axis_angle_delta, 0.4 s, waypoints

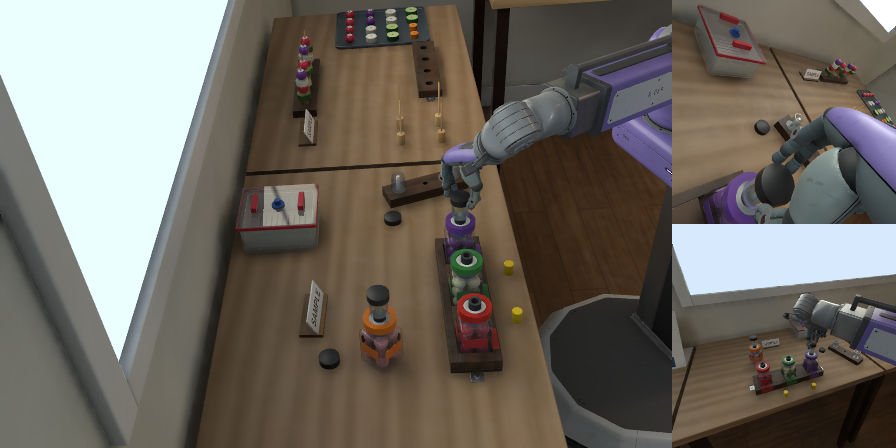R 588 39 179, -1 -1 -100, 26 -96 1, 40, tips 16 16 122, 24 71 123, 6 71 123, -8 28 65, -17 31 56. Base. Camera 1130 1054 1071, -21 -74 -64, -93 34 -9

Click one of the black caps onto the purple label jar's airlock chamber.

position: -0.1 0.1 0.4; rotation: 0.98 0.17 -0.06 0.4; gripper: 4.7; thumb: -0.1 -0.1 0.0; index: 0.0 0.7 0.0; middle: 0.0 0.7 0.0; ring: -0.1 0.3 1.2; little: 0.0 0.0 1.3
